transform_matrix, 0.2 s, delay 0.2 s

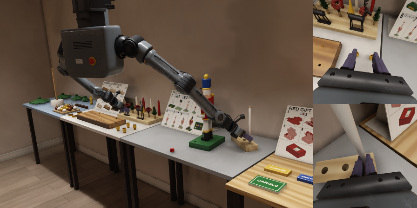R 422 -765 853, 50 -62 -61, -78 -62 -1, 11. L 514 204 934, 71 -20 -68, -27 -96 0, 47. Base. Camera -1368 -1188 1532, 84 49 -23, 49 -87 -7
right matrix: 0.378 -0.782 0.495 0.422 -0.483 -0.623 -0.616 -0.765 0.790 -0.006 -0.613 0.853; gripper: 0.011
left matrix: 0.652 -0.269 0.709 0.514 -0.183 -0.963 -0.198 0.204 0.736 -0.001 -0.677 0.934; gripper: 0.047
base: 0.000 0.000 0.000

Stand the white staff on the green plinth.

right matrix: 0.334 -0.813 0.477 0.419 -0.526 -0.580 -0.621 -0.766 0.782 -0.044 -0.622 0.910; gripper: 0.000
left matrix: 0.652 -0.269 0.709 0.514 -0.182 -0.963 -0.198 0.203 0.736 0.000 -0.677 0.934
